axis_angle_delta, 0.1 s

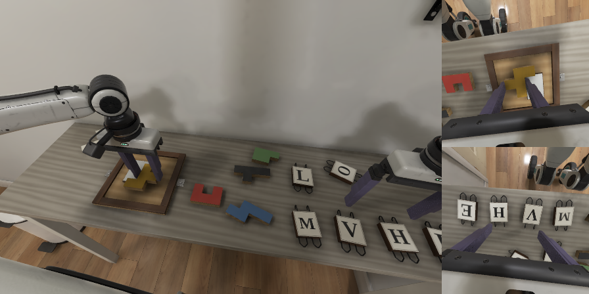R 427 -308 834, 0 0 -100, 0 100 0, 128. L 400 292 805, 0 0 -100, -8 100 0, 54. Base. Camera 147 18 1260, 66 15 -74, 23 -97 0

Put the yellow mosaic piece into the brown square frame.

right position: 0.0 0.0 0.0
left position: 0.0 0.0 -0.3; rotation: 0.57 -0.20 0.80 0.3; gripper: 4.2
base: 0.0 0.0 0.0
